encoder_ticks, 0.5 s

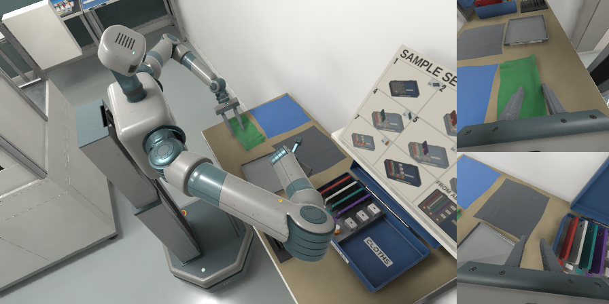R joints 96 63 -124 136 40 -54 71, 522 -269 109, 47 18 -86, 35 -94 0, 38. L joints 66 64 -107 123 89 -29 -45, 408 173 19, 1 -67 -74, -100 -1 0, 50. Torso joints 749. Base. Camera 135 -803 1078, 12 63 -77, 90 -40 -18
3139,2759,639,3590,2502,1432,2853,38,2798,2779,835,3445,3065,1723,1536,50,749,0,0,2048

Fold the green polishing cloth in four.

3139,2758,639,3589,2503,1432,2852,38,2794,2776,834,3439,3069,1725,1529,42,748,0,0,2048
